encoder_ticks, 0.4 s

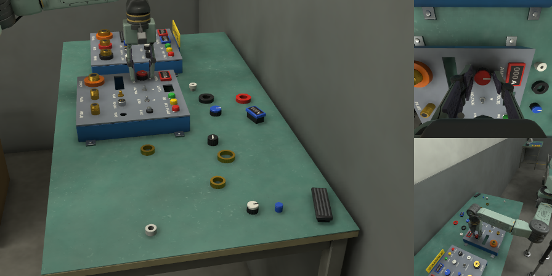R joints -71 97 85 90 83 95 88, 725 233 74, 0 0 -100, 95 -31 0, 41. Torso joints 619. Base. Camera 220 -1000 664, 43 74 -52, 87 -50 1
1244,3150,3013,3077,2992,3130,3049,41,619,0,0,2048

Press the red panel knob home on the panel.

1244,3164,2999,3071,2978,3144,3051,41,619,0,0,2048
